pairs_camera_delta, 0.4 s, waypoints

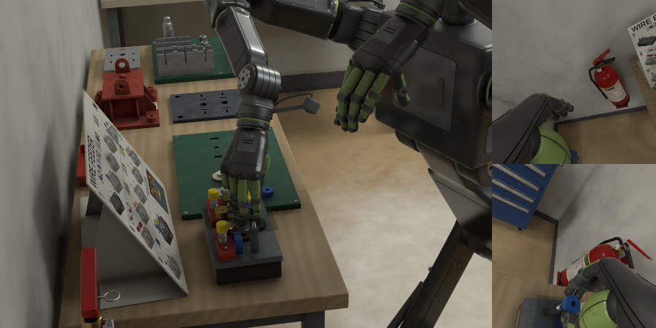R 15 75 1439, 2 88 48, -26 47 -84, 20, tips 15 28 124, 24 62 125, 6 65 125, -10 41 60, -21 40 55. L 189 -81 1166, 4 88 48, 85 -28 45, 96, tips 15 12 123, 21 -106 124, 4 -106 125, -13 -107 122, -28 -104 102. Base. Camera 1766, -4 -88 -47

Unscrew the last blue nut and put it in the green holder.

R: position x=-6 y=-22 z=+0 rotation rx=-0.1 ry=+3.9 rz=+1.9 grip=-17 thumb thumb_x=+2 thumb_y=+16 thumb_z=-5 index index_x=-1 index_y=-6 index_z=-2 middle middle_x=+0 middle_y=-8 middle_z=-3 ring ring_x=+0 ring_y=+0 ring_z=-1 little little_x=+0 little_y=+0 little_z=+0 | L: position x=+0 y=+0 z=+0
